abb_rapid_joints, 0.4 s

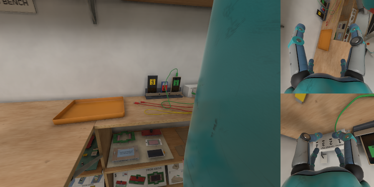R joints -50 47 53 103 47 -68 2, 80 -797 91, 18 -53 -83, 80 -41 43, 54, tips 0 -26 123, 26 0 123, 0 42 123, -44 0 123. L joints 73 45 -20 122 -77 76 -89, 343 41 443, 6 -83 -55, -100 -2 -9, 126, tips 0 73 123, 73 0 123, 0 -73 123, -73 0 123. Torso joints 467. Base. Head -57 20. Camera 126 -78 281, 51 -79 -34, -84 -54 0
T_ROB_R: MoveAbsJ [-49.9,46.8,53.2,103.3,47.1,-68.3,1.6], vmax, fine, tool0;
T_ROB_R: g_MoveTo 54.0;
T_ROB_R: Set_thumb [0.0,-25.7,123.3];
T_ROB_R: Set_index [25.7,0.0,123.2];
T_ROB_R: Set_middle [0.0,41.7,123.3];
T_ROB_R: Set_ring [-43.8,0.0,123.3];
T_ROB_L: MoveAbsJ [72.7,44.9,-20.1,121.7,-77.1,76.3,-89.1], vmax, fine, tool0;
T_ROB_L: g_MoveTo 126.1;
T_ROB_L: Set_thumb [0.0,72.7,123.1];
T_ROB_L: Set_index [72.8,0.0,123.1];
T_ROB_L: Set_middle [0.0,-72.8,123.1];
T_ROB_L: Set_ring [-72.8,0.0,123.1];
Set_torso [467.1];
Set_base [0.0,0.0,0.0];
Set_head [-57.3,20.0];

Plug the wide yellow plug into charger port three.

T_ROB_R: MoveAbsJ [-49.1,44.1,52.1,110.5,35.5,-81.5,20.5], vmax, fine, tool0;
T_ROB_R: g_MoveTo 42.5;
T_ROB_R: Set_thumb [0.0,-24.7,123.3];
T_ROB_R: Set_index [25.6,0.0,123.3];
T_ROB_R: Set_middle [0.0,34.0,123.3];
T_ROB_R: Set_ring [-31.0,0.0,123.4];
